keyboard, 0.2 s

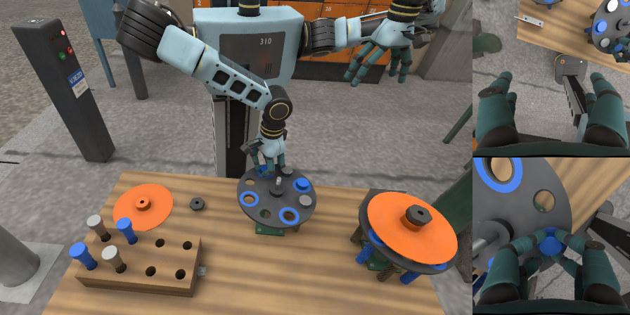R 100 528 505, 0 100 0, -54 0 84, 11, tips 19 -14 129, 19 13 130, -19 7 128, -19 -9 129. L 361 279 597, 0 100 0, -98 0 -19, 112, tips 19 66 131, 19 -66 131, -19 -66 131, -19 66 131. Base. Camera 1441, 1 69 72, 100 -2 0

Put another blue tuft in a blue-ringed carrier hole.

R> x11 thumb 1 -11 5 index -2 14 6 middle -1 9 4 ring -2 -7 2
